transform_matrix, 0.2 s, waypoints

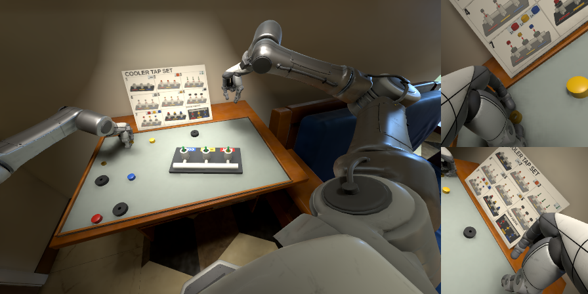R 609 -363 225, 0 0 -100, 97 26 0, 16, tips 15 28 134, 17 74 136, 7 47 80, -11 43 71. L 812 83 12, 5 -1 -100, -96 27 -5, 15, tips 16 -29 122, 18 -73 124, 7 -47 80, -11 -43 71. Base. Camera 127 -41 509, 62 -35 -70, -49 -87 0
right matrix: -0.256 0.967 -0.001 0.609 0.967 0.256 0.000 -0.363 0.000 -0.001 -1.000 0.225; gripper: 0.016; thumb: 0.015 0.028 0.134; index: 0.017 0.074 0.136; middle: 0.007 0.047 0.080; ring: -0.011 0.043 0.071
left matrix: -0.266 -0.963 0.052 0.812 -0.964 0.266 -0.013 0.083 -0.002 -0.053 -0.999 0.012; gripper: 0.015; thumb: 0.016 -0.029 0.122; index: 0.018 -0.073 0.124; middle: 0.007 -0.047 0.080; ring: -0.011 -0.043 0.071
base: 0.000 0.000 0.000

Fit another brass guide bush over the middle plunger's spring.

right matrix: -0.256 0.967 -0.001 0.609 0.967 0.256 -0.001 -0.363 -0.001 -0.002 -1.000 0.225; index: 0.017 0.073 0.135; middle: 0.007 0.047 0.081; ring: -0.011 0.044 0.071
left matrix: -0.266 -0.963 0.052 0.813 -0.964 0.265 -0.013 0.082 -0.001 -0.053 -0.999 0.010; gripper: 0.012; thumb: 0.016 -0.032 0.122; index: 0.018 -0.070 0.124; middle: 0.007 -0.047 0.079
